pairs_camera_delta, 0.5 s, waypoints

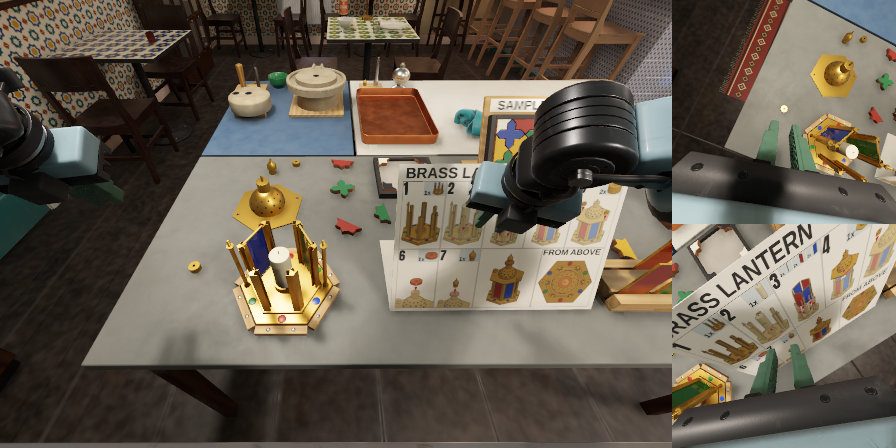R 245 -3 442, 14 35 93, 93 26 -24, 19. L -335 -41 406, -7 31 95, 98 -15 12, 16. Base. Head 0 47. Camera 556, 0 -68 -73

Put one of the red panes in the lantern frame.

R: position x=+155 y=-8 z=-6 rotation rx=+0.2 ry=+16.4 rz=+17.3 grip=+3 | L: position x=+0 y=+0 z=+0 rotation rx=+0.0 ry=-0.1 rz=+0.0 | base forward=+0 left=+0 turn_left=+0.0
